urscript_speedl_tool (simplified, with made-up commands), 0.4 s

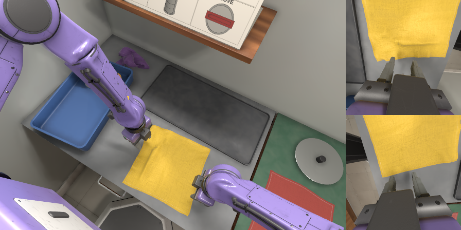R 116 726 83, -16 99 5, 44 3 90, 46. L -85 726 257, 9 99 -7, -58 -1 -81, 46. Base. Camera 798, 4 89 45, 100 -4 0

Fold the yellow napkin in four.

right: speedl(in_tool([0.026, 0.075, 0.009, -0.05, -0.27, -0.04]), a=5)
right: rq_move(131)
left: speedl(in_tool([0.013, 0.047, 0.008, 0.03, -0.18, -0.30]), a=5)
left: rq_move(131)
set_base([0.000, 0.000, 0.000])
